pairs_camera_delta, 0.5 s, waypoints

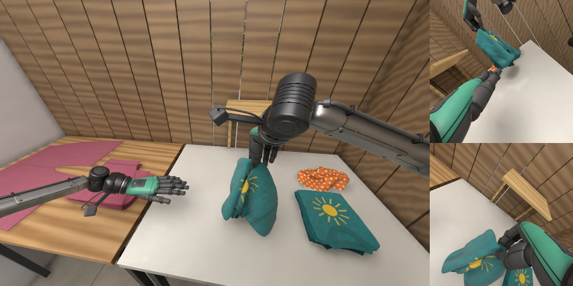R 107 54 386, 2 84 55, 15 -54 83, 0, tips 16 45 122, 21 58 126, 4 53 126, -13 48 122, -28 50 109. L -184 221 520, 43 74 52, -90 42 14, 30, tips 55 -104 75, 27 -144 97, 4 -153 102, -18 -144 97, -40 -123 85. Base. Camera 1342, -1 -84 -54

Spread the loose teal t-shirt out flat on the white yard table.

R: position x=-52 y=+14 z=+14 rotation rx=-0.6 ry=-0.2 rz=+0.4 thumb thumb_x=+4 thumb_y=+30 thumb_z=-17 index index_x=-1 index_y=-23 index_z=-10 middle middle_x=+0 middle_y=-12 middle_z=-6 ring ring_x=+0 ring_y=+0 ring_z=+0 | L: position x=+0 y=+0 z=+0 grip=+1 thumb thumb_x=+0 thumb_y=+0 thumb_z=+0 index index_x=+0 index_y=+0 index_z=+0 middle middle_x=+0 middle_y=+0 middle_z=+0 ring ring_x=+0 ring_y=+0 ring_z=+0 little little_x=+0 little_y=-1 little_z=+0 | base forward=+0 left=+0 turn_left=+0.0
